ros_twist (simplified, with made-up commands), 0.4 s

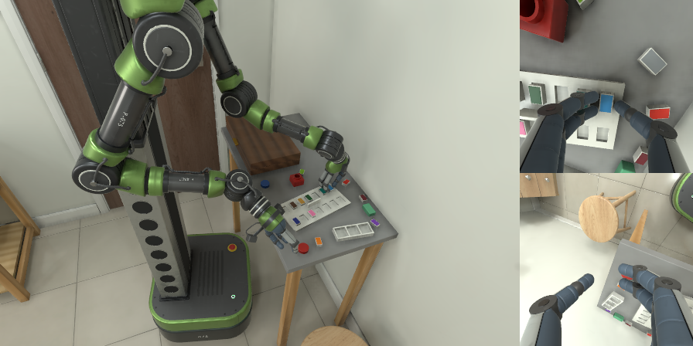R 333 -308 914, 47 -17 -87, -50 76 -42, 34, tips 0 -26 145, 12 25 146, -12 25 146. L 551 10 826, -5 -1 -100, 88 47 -5, 22, tips 0 20 146, 12 -19 146, -12 -19 147. Base. Camera 192 -831 1700, 7 73 -68, 100 -8 2

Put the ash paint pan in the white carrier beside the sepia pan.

right_twist: {linear: {x: 0.000, y: 0.000, z: 0.000}, angular: {x: 0.00, y: 0.00, z: 0.00}}
right_gripper: {position: 0.034}
right_thumb: {thumb_x: 0.000, thumb_y: 0.000, thumb_z: 0.000}
right_index: {index_x: 0.000, index_y: 0.000, index_z: 0.000}
right_middle: {middle_x: 0.000, middle_y: 0.000, middle_z: 0.000}
left_twist: {linear: {x: 0.004, y: 0.022, z: 0.060}, angular: {x: 0.00, y: -0.01, z: 0.27}}
left_gripper: {position: 0.023}
left_thumb: {thumb_x: 0.000, thumb_y: 0.000, thumb_z: 0.000}
left_index: {index_x: 0.000, index_y: 0.000, index_z: 0.000}
left_middle: {middle_x: 0.000, middle_y: 0.000, middle_z: 0.000}
cmd_vel: {linear: {x: 0.000, y: 0.000}, angular: {z: 0.000}}
